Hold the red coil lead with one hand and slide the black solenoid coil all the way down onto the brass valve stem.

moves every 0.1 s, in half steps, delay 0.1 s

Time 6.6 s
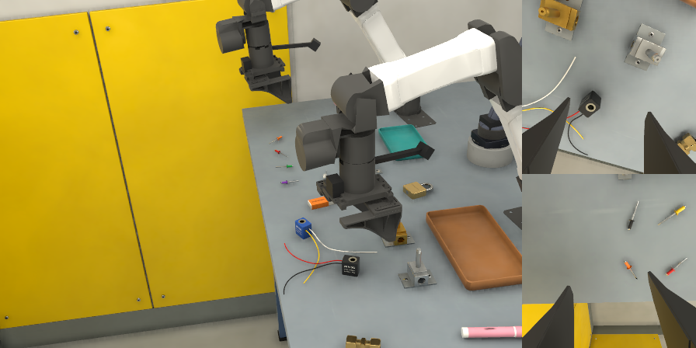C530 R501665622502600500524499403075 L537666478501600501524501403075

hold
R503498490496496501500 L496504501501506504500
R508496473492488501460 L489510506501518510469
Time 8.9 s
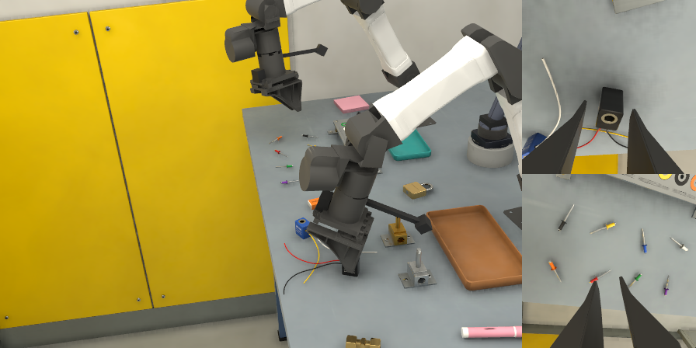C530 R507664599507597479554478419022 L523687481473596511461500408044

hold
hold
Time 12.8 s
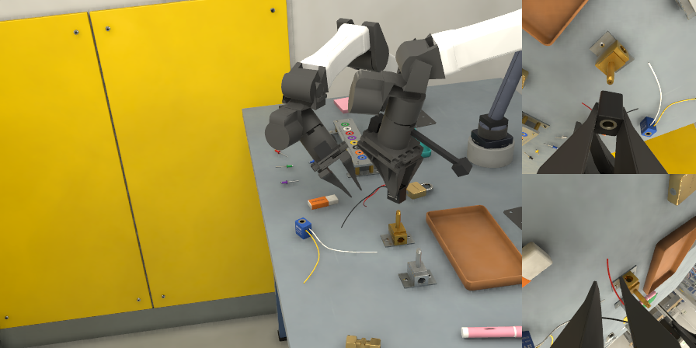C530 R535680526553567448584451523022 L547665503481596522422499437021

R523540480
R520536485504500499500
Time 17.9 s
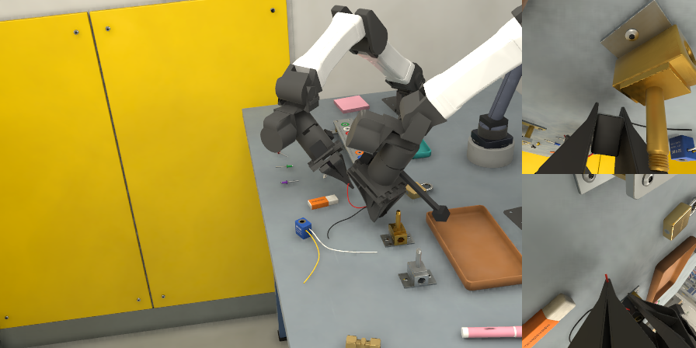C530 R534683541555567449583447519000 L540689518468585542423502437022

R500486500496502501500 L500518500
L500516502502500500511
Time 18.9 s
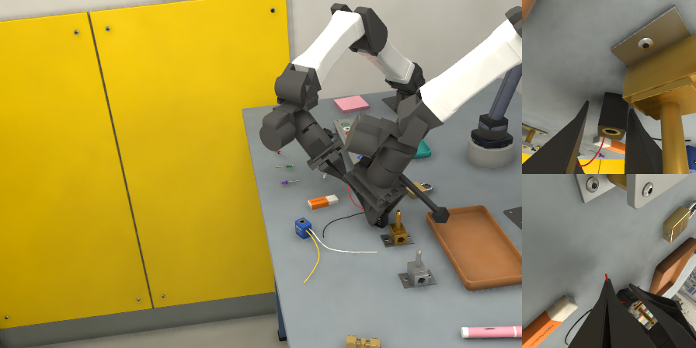C530 R533683542554567449583447519000 L541690519474589538423504437040

L496490486471500482500
L497490490478500485500
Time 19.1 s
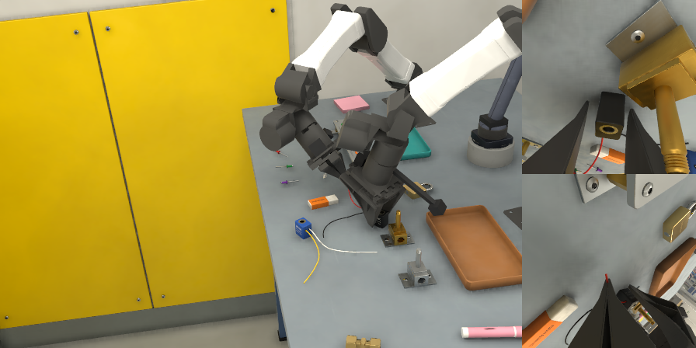C530 R533683542554567449583447519000 L541689517480594528423502437040

L497494496487500492500
hold
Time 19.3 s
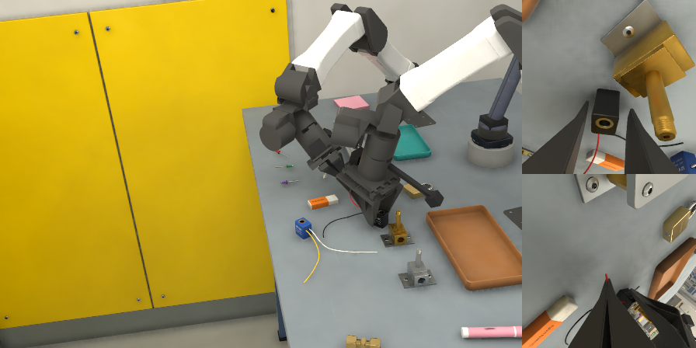C530 R533683542554567449583447519000 L541688517484596522422501437040

hold
hold
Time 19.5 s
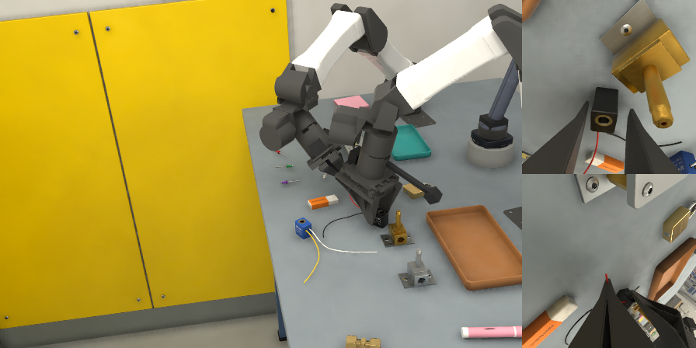C530 R533683542554567449583447519000 L541688517484596521422501437040

L504500501498488502500
L510498501499480508460
L510498501499484508500
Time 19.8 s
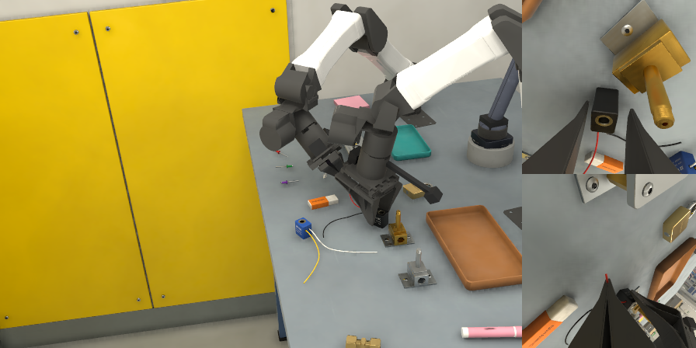C530 R533683542554567449583447519000 L541688517482596520425500433039

L506496499501492504500
hold
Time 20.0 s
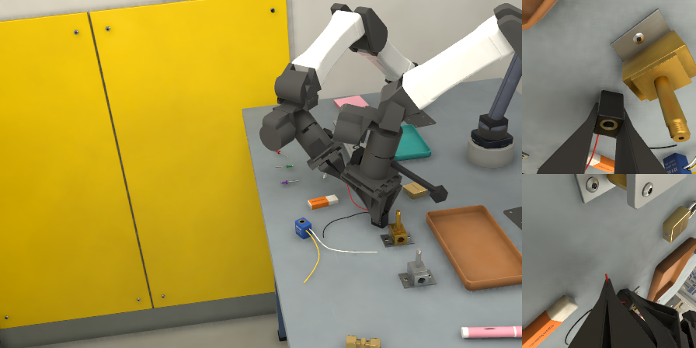C530 R533683542554567449583447519000 L542688517480596519429499430021

R502486498 L498494500
R507484491498500498500 L495476497499500504500
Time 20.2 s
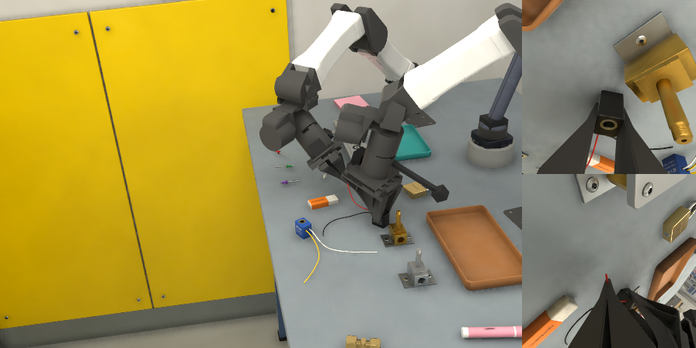C530 R534683541554567449583447519000 L542688517480596519429499430021

R510482484 L493456493
R509474476498500500500 L493434495501500504500
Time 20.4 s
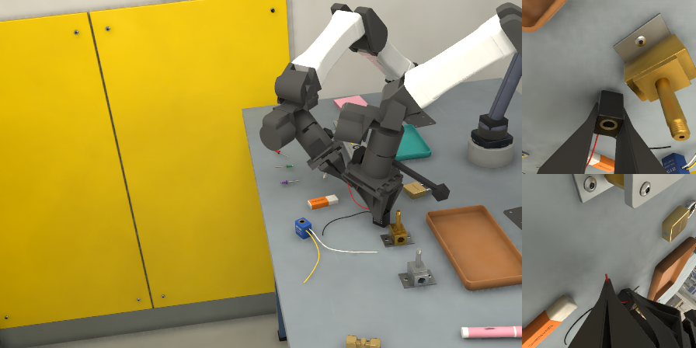C530 R534682541554566449583447519000 L543686516480596519429499430021

R510472470500498500500 L493420495503502506500
R511476466 L499414490
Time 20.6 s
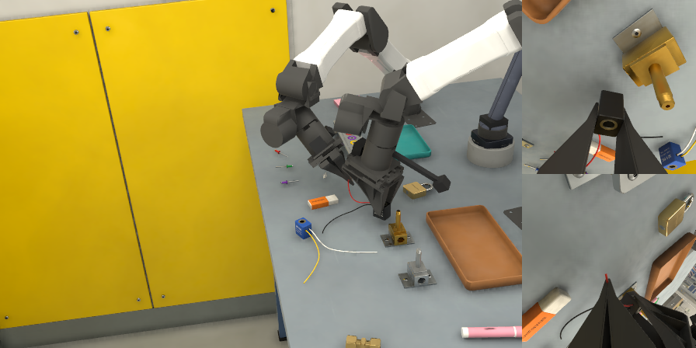C530 R535679538554566448583448519000 L543679516480596519429499430021

R513490466502500500500 L503416481503504504500
R517502465 L508422471503506504500
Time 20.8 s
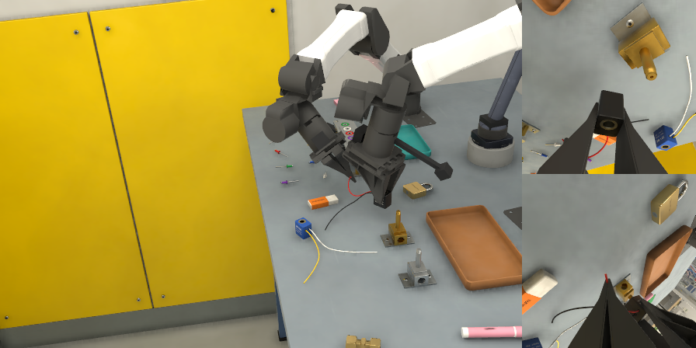C530 R536676534554566448583448520000 L543672514480596520428499431021

R517510465 L512434460503508504500
R513514462 L520462457502508502500
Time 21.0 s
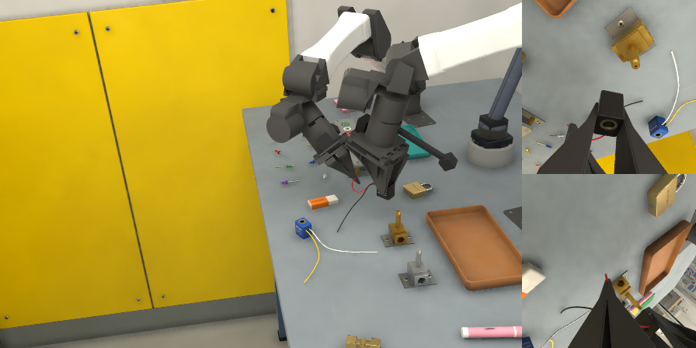C530 R538677531554566448583448520000 L545666510480596520426499432021

R509516462502500502500 L522488458502508500500
R507516467500500502500 L514504470
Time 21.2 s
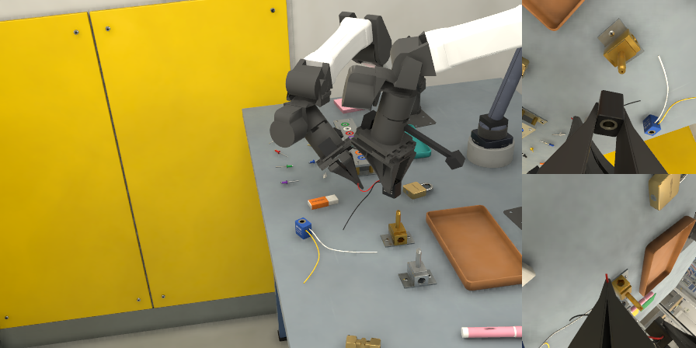C530 R538677527554566448583448520000 L546665505481596521425500434021

R509514478 L507512479501502504500
R504512487 L503510490
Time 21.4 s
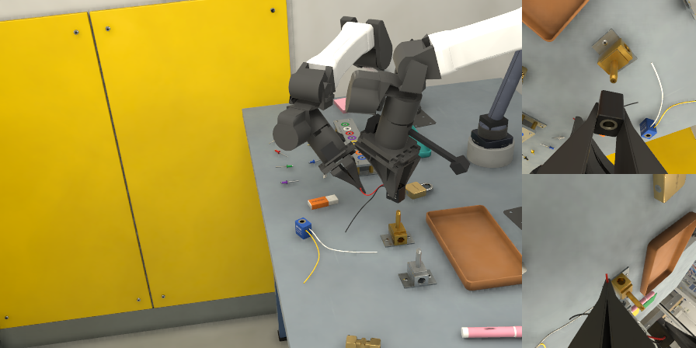C530 R539678525554566448583448520000 L547667503481596521424499434021

hold
hold
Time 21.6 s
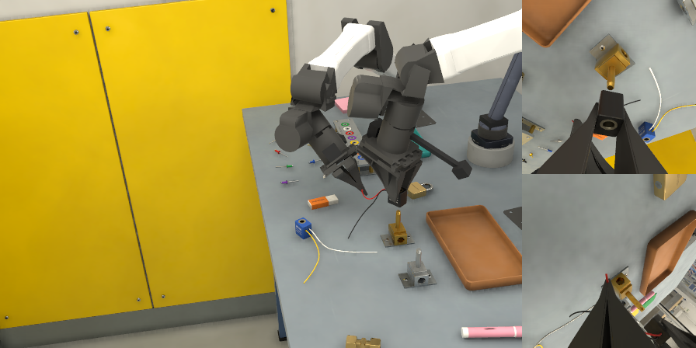C530 R539678524554566448583449520000 L548667503481596521424499434021

hold
L498510502500504500500
L501522504497504496500
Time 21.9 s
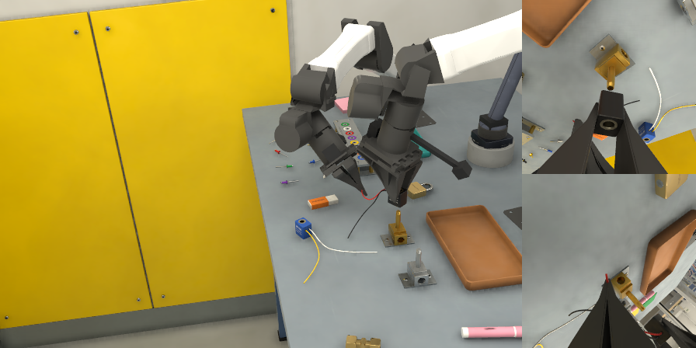C530 R539678524554566448583449520000 L548667503481596521424499435021

L500526502497504496500
L498520502497502496500
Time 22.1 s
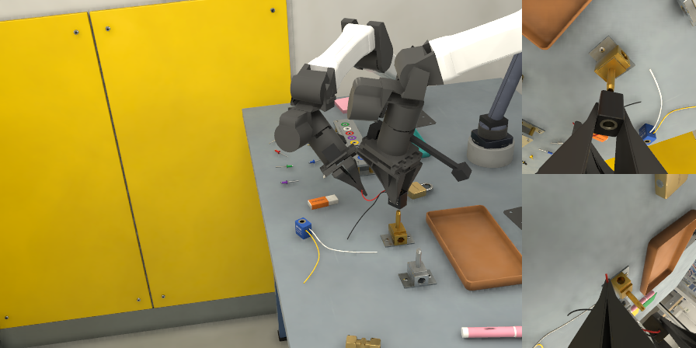C530 R539678524554566448583449520000 L548669503483596520424500436021

L498514502
hold
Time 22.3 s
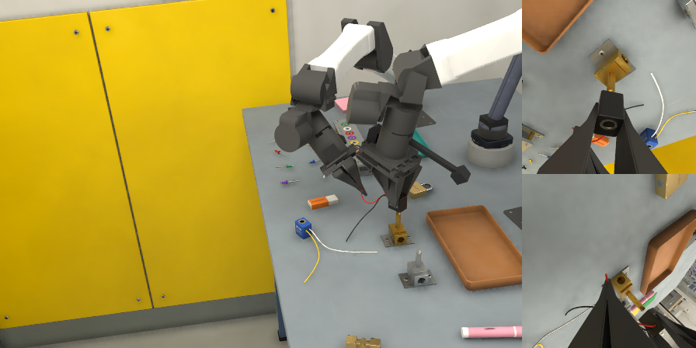C530 R539678524554566448583449520000 L548671503484597520423500436021

hold
hold
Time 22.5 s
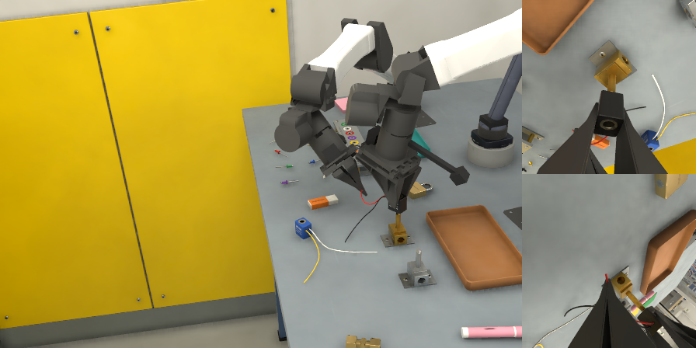C530 R539678524554566448583449520000 L548671503484597520423500436021

hold
L496506501
L496508501
L498510500
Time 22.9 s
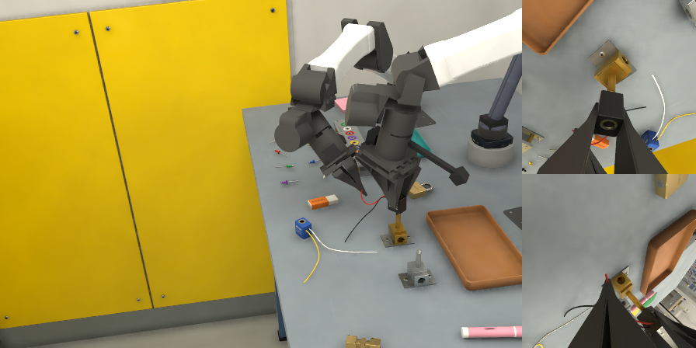C530 R539678524554566448583449520000 L547671503484597520423500436021

L498510500498502502500
L498512500
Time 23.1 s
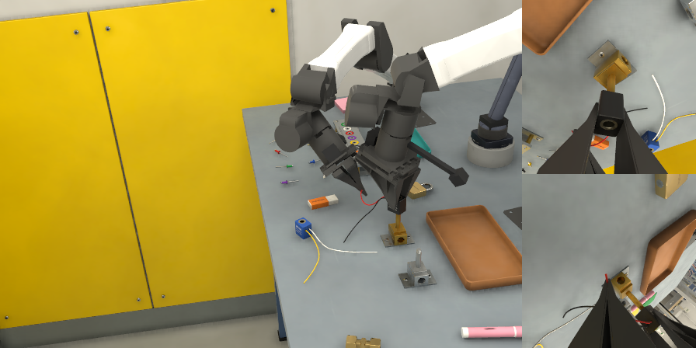C530 R539678524554566448583449520000 L547672503484597520423500436021

L498512500
L498512500500500500500
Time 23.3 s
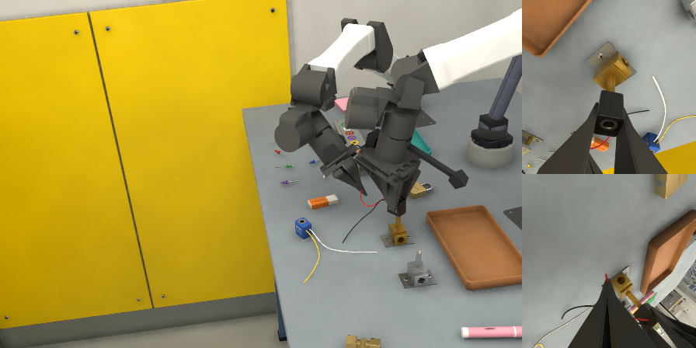C530 R539678524554566448583449520000 L547673503484597520423500436021

L498514500
L498516500
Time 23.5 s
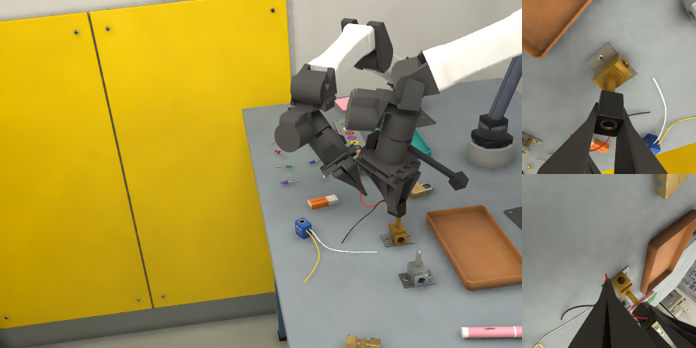C530 R539678524554566448583449520000 L548674503484597520423500436021

hold
hold
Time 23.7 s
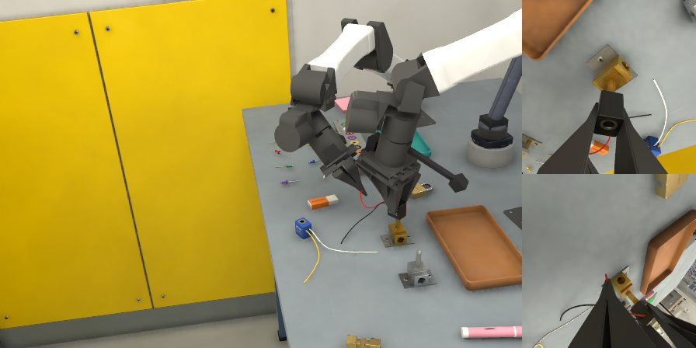C530 R539678524554566448583449520000 L548675503484597520423500436021

hold
L496514501500502500508
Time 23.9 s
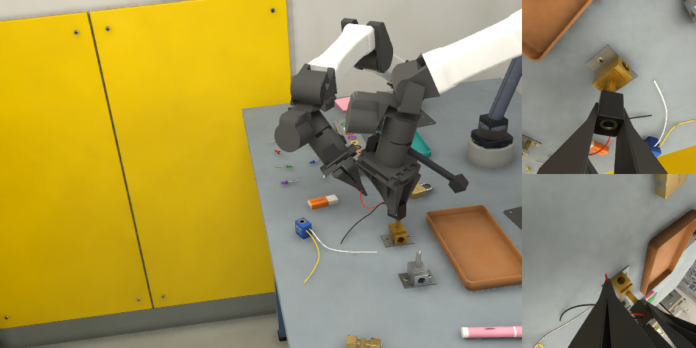C530 R539678524554566448583449520000 L548675503484597520423500436021

L496524501
L496530501
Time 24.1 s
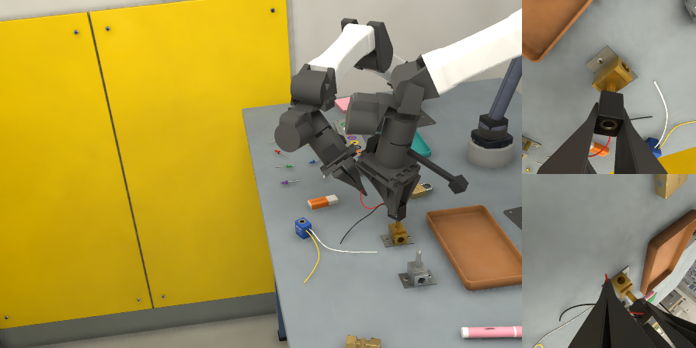C530 R539678524554566448583449520000 L548676503484597520423500436022

L496532501
L496536503
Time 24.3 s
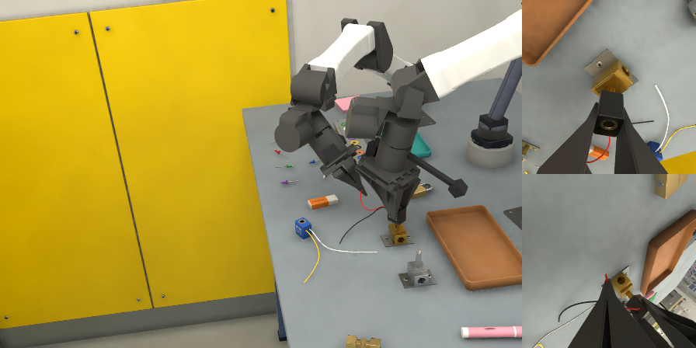C530 R539678524554566448583449520000 L548679503484597520423500436022

L498536500
L498530500
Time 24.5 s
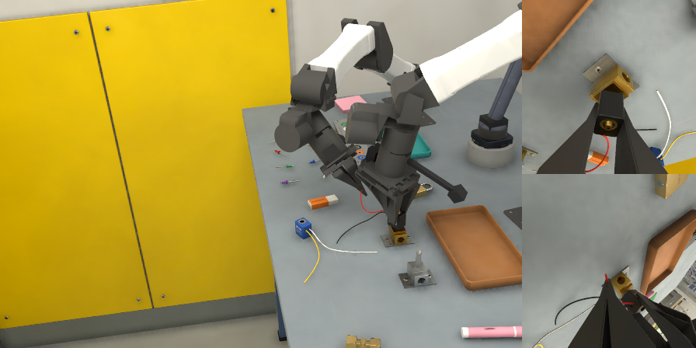C530 R539678524554566448583449520000 L548681503484597520423500436022

L498526502
L498528500
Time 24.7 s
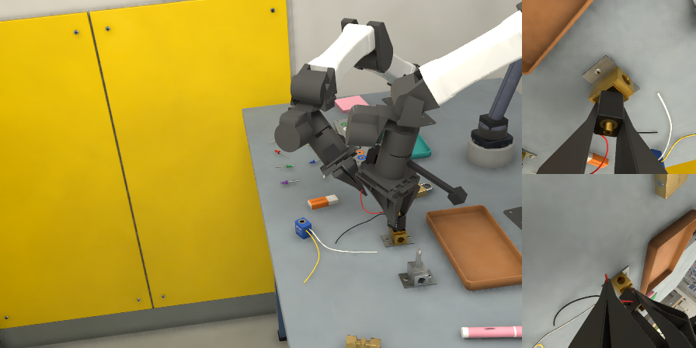C530 R539678524554566448583449520000 L548681503484597520423500436022

L498528500500500500500
hold
hold
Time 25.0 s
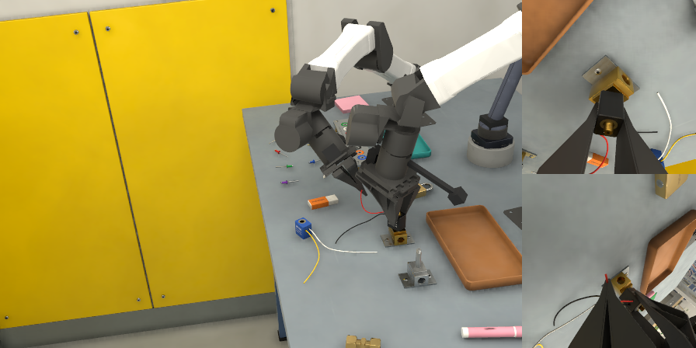C530 R539678524554566448583449520000 L548681503483597520423500436022

L494508501500500502512
R502510500504500499520 L490492501501500506518
L490488501
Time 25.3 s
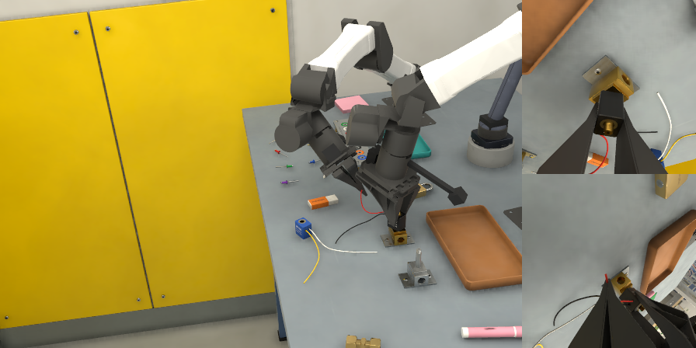C530 R539678524554566448583449520000 L548681503483597520423500436039

hold
hold
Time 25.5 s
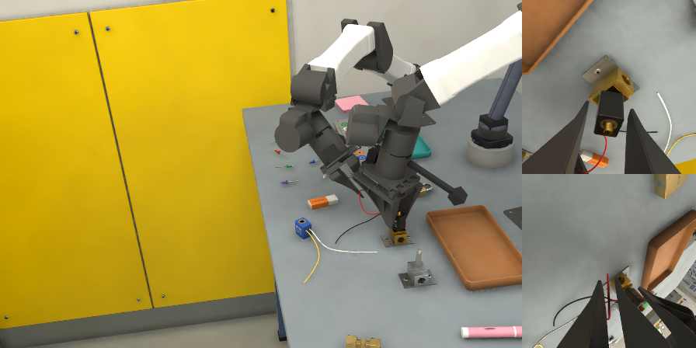C530 R539678524554566448583449520020 L548681503483597520423500436040

R500506500502500500500 L490486501
R493488507500500500500 L492470499
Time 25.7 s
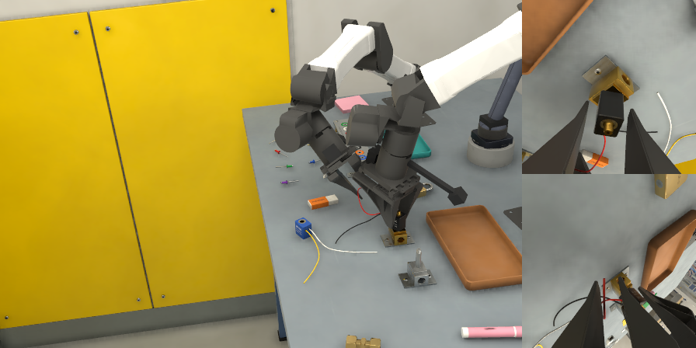C530 R539678524554566448583449520020 L548681503483597520423500436040

R485466518498500500500 L495450497503498504500
R481444533 L506428489
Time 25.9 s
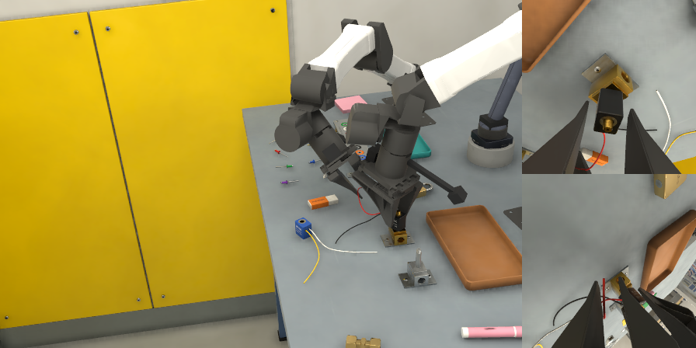C530 R538676526554566448583449520020 L547677503482596520423499436040

R477428548498500500525 L519416479503500504515
R481418561498502500500 L534418469
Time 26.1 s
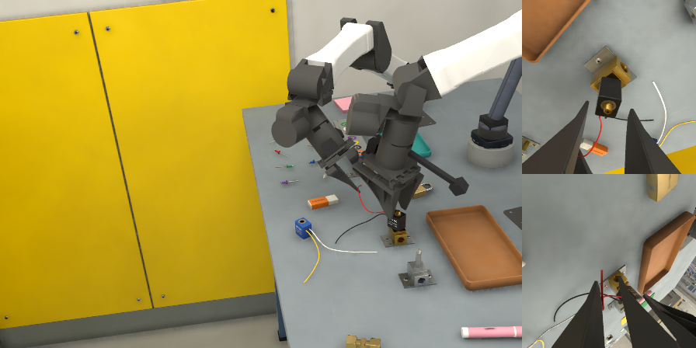C530 R536672531554567449583447519020 L549670501482596520424499436046

R486416567496502501500 L543428461
R492426558 L541448464
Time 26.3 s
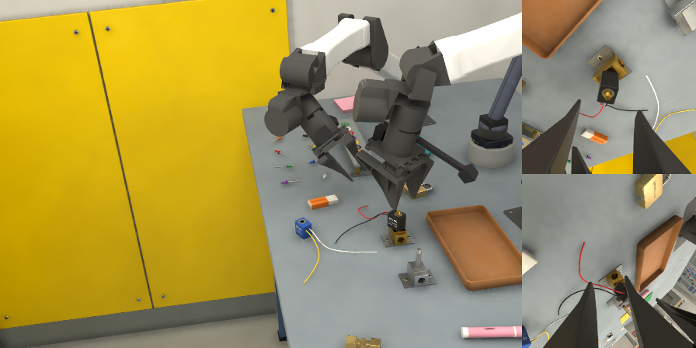C530 R535667535554567449583447518045 L552664498482596520423499436055

R498446545 L532462471
R502470526 L518478485
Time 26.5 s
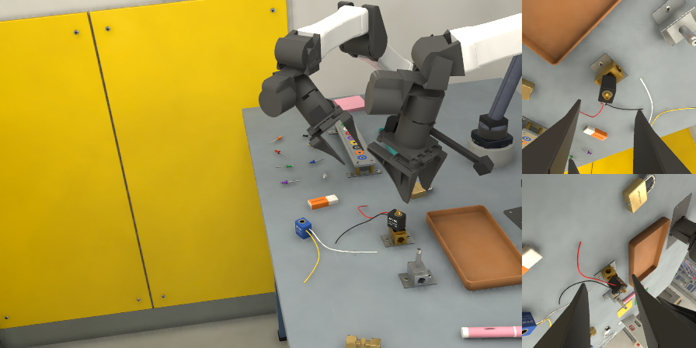C530 R534661540553567448584449519045 L556660494482596520424499436055

L507486495
hold
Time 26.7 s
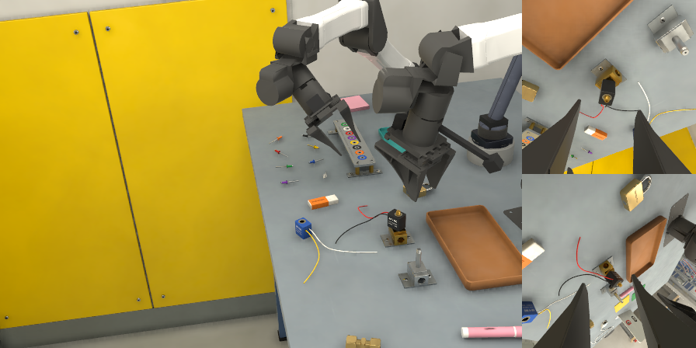C530 R533659542553567447584449520045 L558659493482596520423499436055

hold
hold
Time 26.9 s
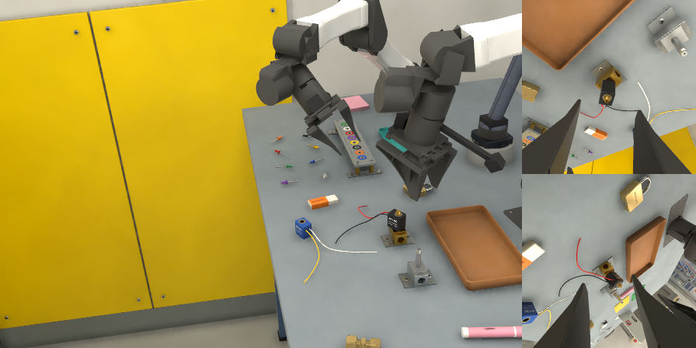C530 R533659542553567447584449520045 L558659493482596520423499436055

hold
hold
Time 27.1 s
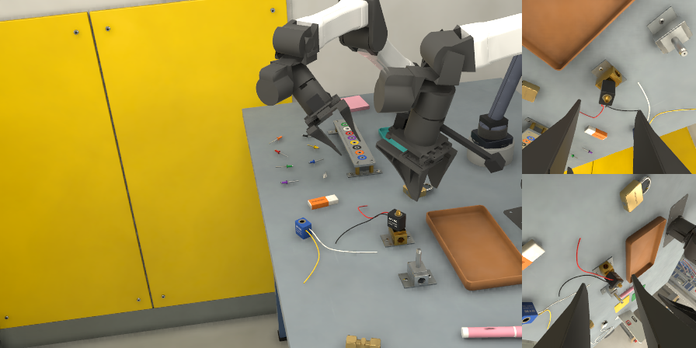C530 R533659542553567447584449520045 L558659493482596520423499436055

hold
hold
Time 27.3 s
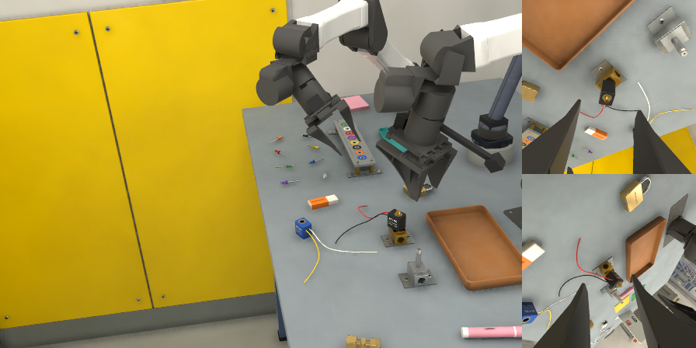C530 R533659542553567447584449520045 L558659493482596520423499436055

hold
hold
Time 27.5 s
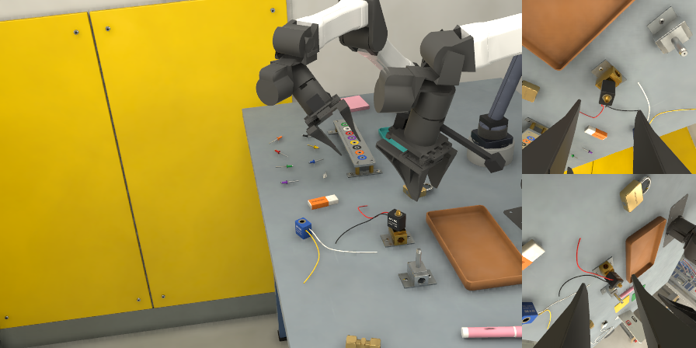C530 R533659542553567447584449520045 L558659493482596520423499436055

done
